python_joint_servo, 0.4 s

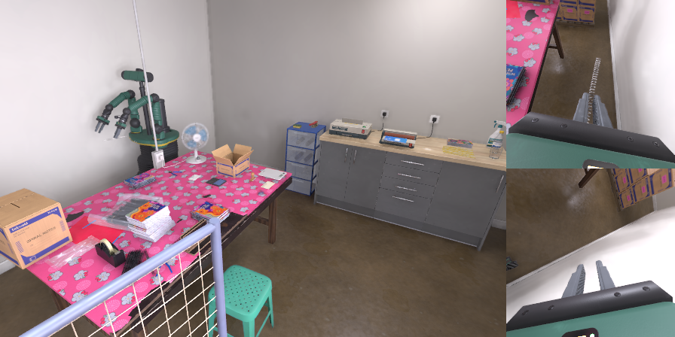R joints -24 -11 -14 124 -20 31 -63, 490 -162 1072, 62 -2 -79, 79 -3 62, 26. L joints -6 -10 1 123 -3 32 4, 486 153 1070, 58 -4 -81, -8 -100 -1, 11. Torso joints 556. Base. Camera 1747 2632 1865, -74 -53 -41, -58 81 0
right.servo_j([-0.426, -0.196, -0.239, 2.166, -0.353, 0.540, -1.108])
right.gripper.move(0.026)
left.servo_j([-0.107, -0.178, 0.009, 2.140, -0.048, 0.562, 0.068])
left.gripper.move(0.011)
torso.move(0.556)
base.move(0.000, 0.000, 0.000)

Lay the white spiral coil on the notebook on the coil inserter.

right.servo_j([-0.425, -0.203, -0.237, 2.171, -0.355, 0.543, -1.105])
left.servo_j([-0.108, -0.185, 0.010, 2.144, -0.049, 0.565, 0.070])
left.gripper.move(0.009)
base.move(-0.019, 0.001, 0.002)
